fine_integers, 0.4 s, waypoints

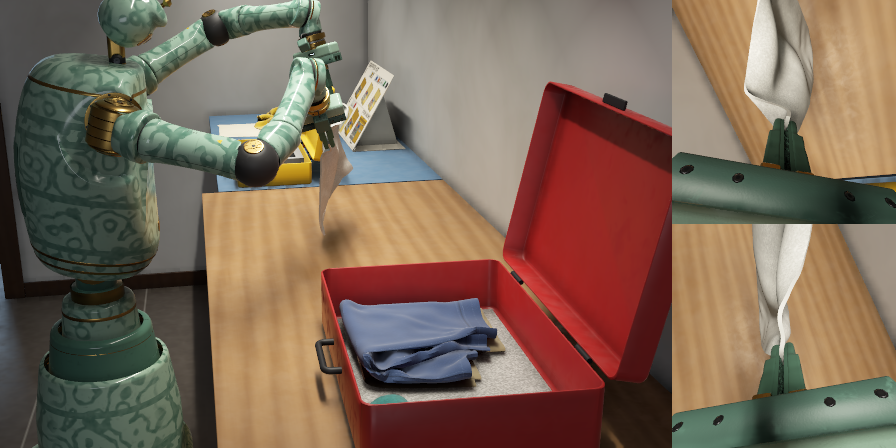R 559 -82 275, 30 49 -82, 95 -16 26, 3. L 600 123 351, 23 -18 -96, -74 60 -29, 3. Base. Camera 165 -2096 731, 19 93 -30, 98 -20 -2
55860,-8176,27548,-20996,-19217,-8703,270,59958,12263,35119,-12810,26916,-3977,260,0,0,0

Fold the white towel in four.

56664,-9318,29545,-19732,-22492,-7195,0,59317,12535,33873,-13286,27169,-4178,3,2,0,0
